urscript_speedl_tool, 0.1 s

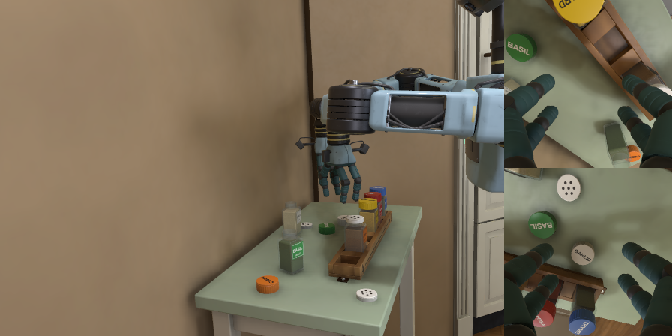R 217 273 1327, 1 100 1, 11 -1 99, 66, tips 18 -41 131, 19 41 131, -19 40 131, -19 -40 131. L 216 274 1115, 0 100 0, 37 1 -93, 65, tips 19 41 131, 19 -40 131, -19 -40 131, -19 41 131. Base. Camera 420, -1 17 99, 100 7 0

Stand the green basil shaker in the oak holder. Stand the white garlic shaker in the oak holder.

speedl(in_tool([0.203, -0.070, 0.035, -0.02, -0.01, -1.84]), a=5) # right
rq_move(104) # right
set_thumb([0.000, 0.000, 0.000]) # right
set_index([0.000, 0.000, 0.000]) # right
set_middle([0.000, 0.000, 0.000]) # right
set_ring([0.000, 0.000, 0.000]) # right
speedl(in_tool([-0.283, 0.087, 0.033, -0.05, 0.07, -0.54]), a=5) # left
rq_move(107) # left
set_thumb([0.000, 0.000, 0.000]) # left
set_index([0.000, 0.000, 0.000]) # left
set_middle([0.000, 0.000, 0.000]) # left
set_ring([0.000, 0.000, 0.000]) # left
set_base([0.000, 0.000, 0.00])
